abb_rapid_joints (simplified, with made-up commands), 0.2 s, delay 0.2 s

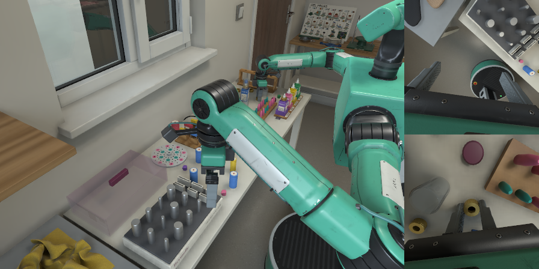R joints 49 74 -55 102 -101 87 0, 519 -493 14, 0 1 -100, -41 91 1, 27. L joints 165 85 -137 105 -78 115 -140, 420 555 315, 1 2 -100, 35 -94 -1, 110. Torso joints 537. Base. Camera 255 1016 783, 31 -77 -56, -93 -38 0
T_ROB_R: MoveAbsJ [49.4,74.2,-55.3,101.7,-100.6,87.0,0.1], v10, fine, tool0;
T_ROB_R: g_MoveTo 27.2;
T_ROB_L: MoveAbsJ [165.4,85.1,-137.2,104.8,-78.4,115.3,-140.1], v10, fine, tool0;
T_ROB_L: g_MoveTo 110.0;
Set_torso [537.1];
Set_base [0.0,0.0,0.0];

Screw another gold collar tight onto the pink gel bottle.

T_ROB_R: MoveAbsJ [53.4,76.1,-52.5,104.4,-97.1,93.3,-4.9], v300, fine, tool0;
T_ROB_R: g_MoveTo 1.0;
Set_base [0.0,-0.1,0.0];
